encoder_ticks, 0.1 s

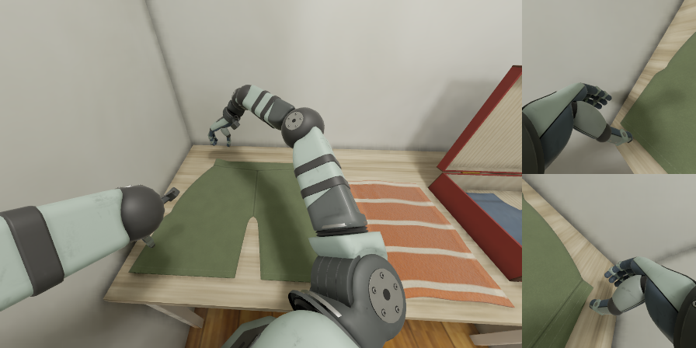R joints 122 32 33 46 26 -54 -77, 658 -347 122, -1 2 -100, 82 58 0, 46, tips 13 10 104, 18 69 105, 3 68 105, -10 69 102. L joints 148 -7 57 106 66 -19 40, 462 23 112, 1 1 -100, -87 -48 -1, 66, tips 13 0 104, 18 -78 105, 3 -79 105, -10 -80 102. Torso joints 554. Base. Head -43 43. Camera 115 -59 512, 53 -50 -69, -68 -73 0
3442,2417,2420,2566,2341,1434,1168,46,13,10,104,18,69,105,3,68,105,-10,69,102,3732,1968,2694,3258,2803,1830,2502,66,13,0,104,18,-78,105,3,-79,105,-10,-80,102,554,0,0,2048,1558,2538

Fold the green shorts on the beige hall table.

3408,2420,2430,2568,2318,1458,1167,46,13,10,104,18,69,105,3,68,105,-10,69,102,3699,1955,2678,3265,2808,1848,2554,49,13,-8,104,18,-71,105,3,-72,105,-10,-70,102,554,0,0,2048,1560,2538
